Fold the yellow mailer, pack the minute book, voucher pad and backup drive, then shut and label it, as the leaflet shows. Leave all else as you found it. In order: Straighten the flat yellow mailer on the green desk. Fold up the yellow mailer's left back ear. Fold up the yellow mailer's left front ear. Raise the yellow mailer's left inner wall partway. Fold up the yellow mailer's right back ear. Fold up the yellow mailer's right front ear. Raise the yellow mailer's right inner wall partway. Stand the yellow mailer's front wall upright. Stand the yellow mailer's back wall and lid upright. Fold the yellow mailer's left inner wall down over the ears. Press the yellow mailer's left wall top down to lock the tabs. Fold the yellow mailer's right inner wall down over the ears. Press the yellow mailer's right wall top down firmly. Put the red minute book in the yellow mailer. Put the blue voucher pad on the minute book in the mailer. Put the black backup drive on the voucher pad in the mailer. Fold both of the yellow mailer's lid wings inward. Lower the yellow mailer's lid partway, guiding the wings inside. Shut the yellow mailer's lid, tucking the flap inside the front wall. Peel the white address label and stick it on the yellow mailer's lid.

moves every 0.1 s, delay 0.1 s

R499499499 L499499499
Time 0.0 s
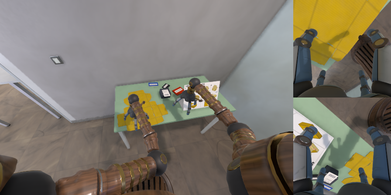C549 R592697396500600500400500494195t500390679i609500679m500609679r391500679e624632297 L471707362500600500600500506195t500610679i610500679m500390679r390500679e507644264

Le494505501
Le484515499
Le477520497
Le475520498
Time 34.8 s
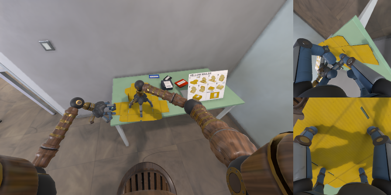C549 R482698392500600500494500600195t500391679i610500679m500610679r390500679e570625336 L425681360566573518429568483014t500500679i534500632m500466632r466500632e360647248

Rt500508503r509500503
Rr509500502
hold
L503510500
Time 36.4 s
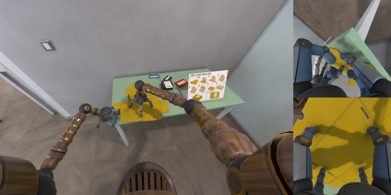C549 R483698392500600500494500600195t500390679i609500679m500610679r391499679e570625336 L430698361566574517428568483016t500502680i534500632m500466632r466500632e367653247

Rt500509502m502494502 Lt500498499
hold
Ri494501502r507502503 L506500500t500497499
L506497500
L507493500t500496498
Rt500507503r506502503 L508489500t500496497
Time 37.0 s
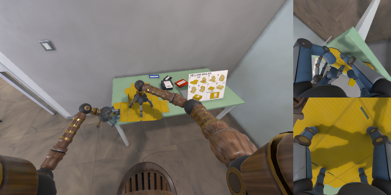C549 R483698392500600500494500600195t500391679i609500679m500609679r391500679e570625336 L431698360565574517428568483017t500503681i534500632m500466632r466500632e367653247

Ri495501502 L511484501t500495497
Ri495501501r506502502 L515481501t500492495
Rt500507502 L518483501t500491495
Rm503495502 L520486501t500491495
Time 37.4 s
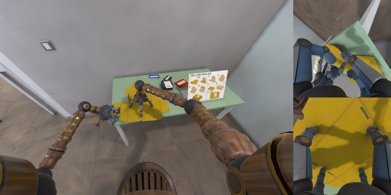C549 R483698392500600500494500600195t500391679i609500679m500609679r391500680e570624336 L432691361565574517428567483020t500506681i534500632m500466632r466500632e366651248

Rt500506502 L517492501t500493496
Lt500499500
Rt500505502m502494502 L504501501
Lt500504503
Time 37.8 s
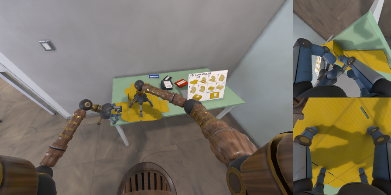C549 R482698392500600500494500600195t500392679i610500678m500610679r391501679e570624336 L436687361566574516428568483006t500492674i534500632m500466632r466500632e365651250

hold
Ri495501502r505501501 L494503500t500506504
L482506499t500507504
Rt500504502i495501503 L478513499t500507504
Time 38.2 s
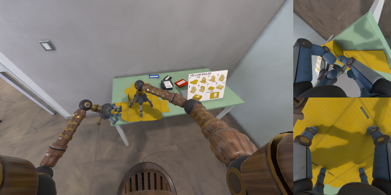C549 R482698392500600500494500600195t500391679i610500678m500610679r391500679e570624336 L435687361566573516429568483009t500494676i534500632m500466632r466500632e365651249

Rr505500502 L482521499e498500494
L496524499t500501501
Rt500504501m501495502 L509520499
Rr504501502 L520510498t500499499
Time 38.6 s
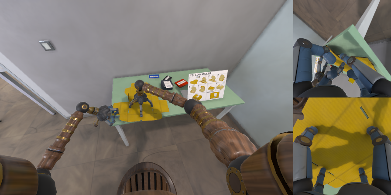C549 R483698392500600500494500600195t500391679i609500679m500609679r391500679e570624336 L429695360566573516429568483015t500501679i534500632m500466632r466500632e365652246

Rt500503501 L526498498
Ri496502501 L526487499
L523478500
L524476501
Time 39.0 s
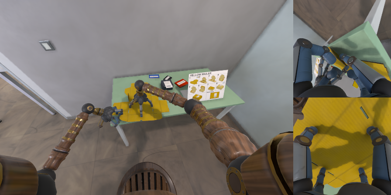C549 R482698392500600500493500600195t500391679i609500679m500609679r391500679e570624336 L438695359566573516429568483015t500500679i534500632m500466632r466500632e368654247

L528481502
L532489502
Rt500502501 L534498502t500498499
Rm502496503 L533507502
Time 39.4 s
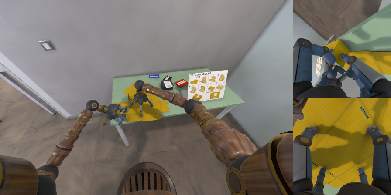C549 R482698392500600500493500600195t500391679i609500679m500609679r391500679e570624336 L450687360566574516428568483016t500501679i534500632m500466632r466500632e370654252

L530515502t500498499
Ri497502501m502496502 L524519502e511506504
L517519501
L508513500
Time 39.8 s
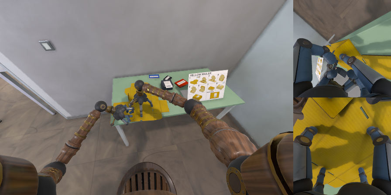C549 R482698392500600500493500600195t500391679i609500679m500609680r391500679e570624336 L462693361566573516429568483013t500499678i534500632m500466632r466500632e375657255

Rt500501500 L503505500
Rm502496501r503501501 L500501500t500501501
hold
hold
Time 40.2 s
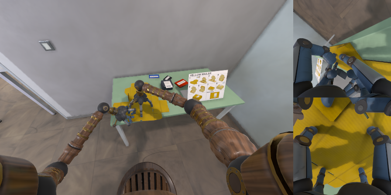C549 R482698392500600500493500600195t500390679i609500679m500609679r391500679e570624336 L464696361566573516429568483013t500499678i534500632m500466632r466500632e377658255

Rt500501501 L498492500
Rr503502501 L495482500t500502501
L490469499
L486461499
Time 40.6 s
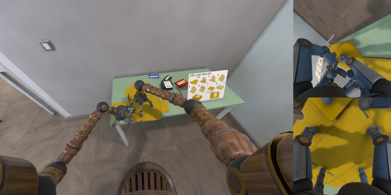C549 R482698392500600500493500600195t500390679i609500679m500609679r391500679e570624336 L463692361566573517429568483014t500500679i534500632m500466632r466500632e375657255

Ri498502501 L478462499
L470469498t500499499
Rm502497502 L461480498
L455489499
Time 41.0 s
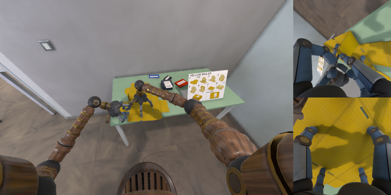C549 R482698392500600500493500600195t500390679i610500679m500610679r390500679e570624336 L453677360566574517428568483015t500500679i534500632m500466632r466500632e368652256

L453497505499502500500
Rm502497501 L456502513499503500500e483483507
L459507523500504500500e484481518
L461511530500505500500
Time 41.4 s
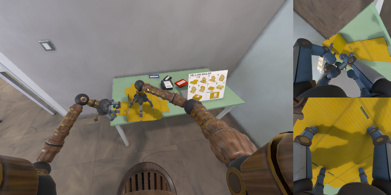C549 R482698392500600500493500600195t500390679i609500679m500610679r390500679e570624336 L433674363566573515428568484014t500500678i534500632m500466632r466500632e361647254

L462512532500506500500
L463512532500506501500
L464512532500505501500
L466511529501505501500
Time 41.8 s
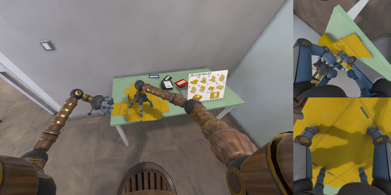C549 R483698392500600500493500600195t500390679i610500679m500610679r390500679e570624335 L416679376568573508428568491014t500500678i534500632m500466632r466500632e357638267

L473508522501503501500e497482526
Ri498503502 L483505515500502501500
Rm502497501 L492503508
Ri498503501
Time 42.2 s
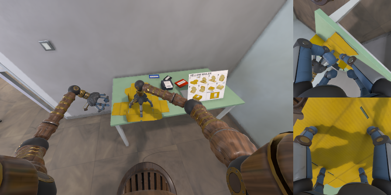C549 R483698392500600500493500600195t500390679i610500679m500610679r390500679e570625335 L404683385568573504427569495014t500500678i534500632m500466632r466500632e356631278

hold
hold
hold
R500518496r503501502 L502512500
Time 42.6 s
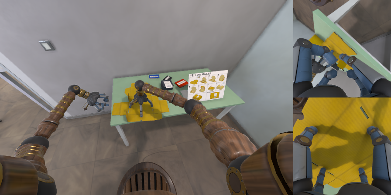C549 R483698392500600500493500600195t500390679i610500679m500610679r390500679e570625335 L404683386568573504427568495014t500500678i534500632m500466632r466500632e356631279

Ri498503500 L503524499
L505526499
Ri498502500 L506522501
L506520501
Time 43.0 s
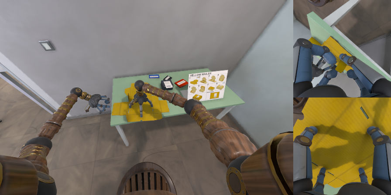C549 R483698392500600500493500600195t500391679i610500679m500610679r390500679e570624335 L405691386568573504427568495014t500500678i534500632m500466632r466500632e359634279

Ri498502501 L506517500e504504501
L506510500
L507504501
L507501500
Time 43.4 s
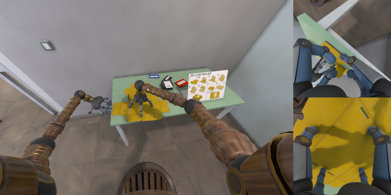C549 R483698392500600500493500600195t500391679i610500678m500610679r390500679e570624335 L407698386568573504427568495014t500500678i534500632m500466632r466500632e361635280

Rm502496502 L506500500
Rt500500501r503501501 L504500500
Rt500500501
Rt500499500i498501502 Lt500499500
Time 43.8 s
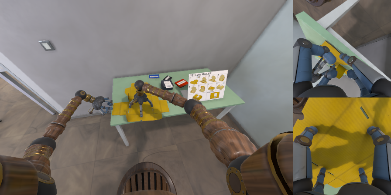C549 R483698392500600500493500600195t500391679i610500679m500610679r390500679e570624335 L409698386568574504427568495015t500501679i534500632m500466632r466500632e361636280

Rt500500499
Rt500500499
Rr503501501 L504498500500500500500
L504495500
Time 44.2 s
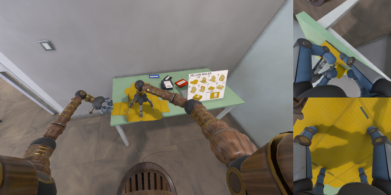C549 R483698392500600500493500600195t500390678i610500680m500609679r390500679e570625335 L409698386568574504427568495015t500500679i534500632m500466632r466500632e361636280

Ri498501500m503496501r503501501 L505492500t500499499
L505490500
L507487500t500496498
Rt500501501 L509486501t500494497
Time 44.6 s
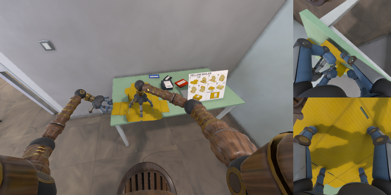C549 R483698392500600500493500600195t500390678i610500679m500610679r390500679e570625335 L409695386567574505426567495018t500504681i534500632m500466632r466500632e361635279

L512485501t500493496
L513486501t500492495
L514489501t500492495e500498502
R500518496t500502501 L514492501e500498502
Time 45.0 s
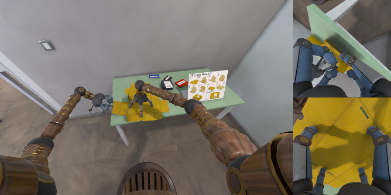C549 R483698392500600500493500600195t500390679i610500679m500610679r390500679e571625335 L412688387567574505426567495013t500499678i534500632m500466632r466500632e360634280

Lt500497498
L506500500
Rm503496502
Lt500502502
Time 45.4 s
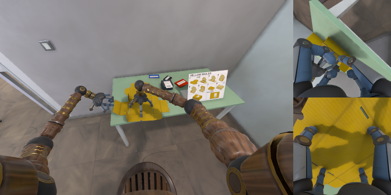C549 R483698392500600500493500600195t500390679i610500679m500610679r390500679e570624335 L414686387567574505426568495007t500493674i534500632m500466632r466500632e359634280

L501501500
Rr504501501 L492502499t500504503
L483504499t500507504
Ri497501502m502496502 L479511499
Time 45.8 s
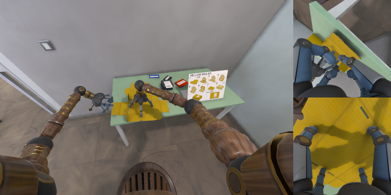C549 R482698392500600500494500600195t500390679i610500679m501610679r390500679e570624335 L411687386568574504427568495010t500496676i534500632m500466632r466500632e359634280

L481518499t500503502
Rr503500502 L491524499
Rt500503501 L502525500e506505502
L514517501e506505502
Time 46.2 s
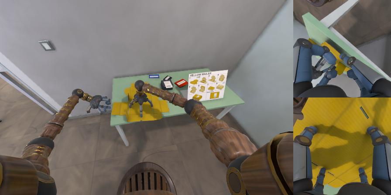C549 R483698392500600500494500600195t500390679i610500679m500610679r390500679e570625335 L405695386568573504427568495015t500500679i534500632m500466632r466500632e360635279

L520504502e505504502
L522491501e502501501
Rt500503502i497501501m502497501 L519482501500499500500e499499500
L517474500500495500500e497500494
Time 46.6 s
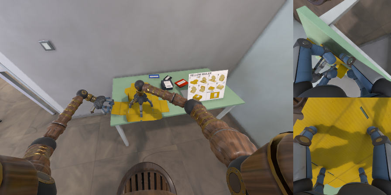C549 R482698392500600500494500600195t500390679i610500679m500610679r390500679e570624335 L413695387568574505427568495015t500501679i534500632m500466632r466500632e361636280

L517470500500491500500e496503488
Rm502497501 L518468499500487500500t500499499e497506483
Ri498501500 L520469499500484499500e499509481
Rt500503501 L524472500500482499500
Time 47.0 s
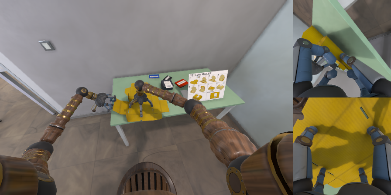C549 R483698392500600500493500600195t500390679i610500679m500610679r390500679e570625335 L420683387566574515428567483016t500502680i534500632m500466632r466500632e360637274

L527477500500482500500t500497498
L530479500501483500500
Ri497500501 L533481501501485499500
Rr504500501 L537484501500490499500
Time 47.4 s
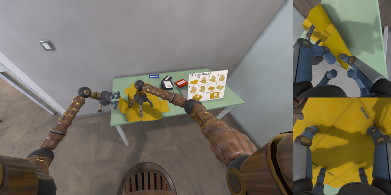C549 R483698392500600500493500600195t500390679i610500678m500610679r390500679e570624336 L432672388559574532435567466014t500500678i534500631m500466632r466500632e362643268

L539488502i500500501e508502513
L535491503500499500500t500499500e506499515
Rt500502501m502496502 L528493502e506500512
L516496501t500499500
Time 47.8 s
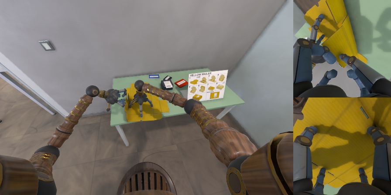C549 R482698392500600500494500600195t500390679i610500678m500610679r390500679e570624335 L447667388557574536437567461013t500499678i534500632m500466632r466500632e365644271

Ri497500502 Lt500500501
hold
hold
Rt500502500m501496501 L492500499t500502500
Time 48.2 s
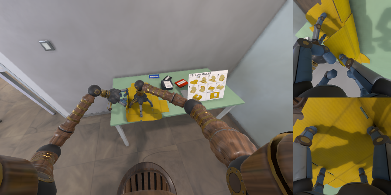C549 R482698392500600500494500600195t500390679i610500679m500610679r390500679e570624335 L449666389557574536437568461013t500499679i534500632m500466632r466500632e366644273

L482499498t500497498
R501516496i498500501 L470496497499500500500t500500499
R501513496t500503501r504500502 L463493496498498501500t500502500
R502504495 L469491494494496502500t500503501e484486498
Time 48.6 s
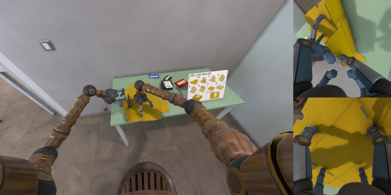C549 R482698392500600500494500600195t500390678i610500679m500610679r390500678e570624335 L439665387557574536438567460012t500498678i534500632m500466632r466500632e364644270

R503493494 L480489492490494504500
R505480494e507492503 L489487490488492505500
R506470495t500499500i499500500m500500501r500499500e508487506 L494486488486491506500t500499500
R507468495500499500500i501500499m499503499r497500499 L496487488486490506500
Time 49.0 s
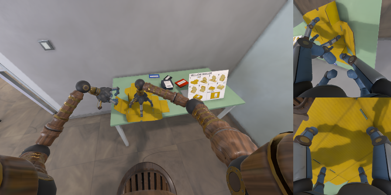C549 R484692389500600500494500600195t500392679i608500680m501606680r393500680e573624334 L430661383549582530439557444015t500501679i534500632m500466632r466500632e358637269

R508471496500497501500t500498500 L498488490487490506500
R515476500502493503500 L504491494488490506500
R523483502503490504500 L512495497489489505500
R530488504503487505500e533497492 L518497499491488505500
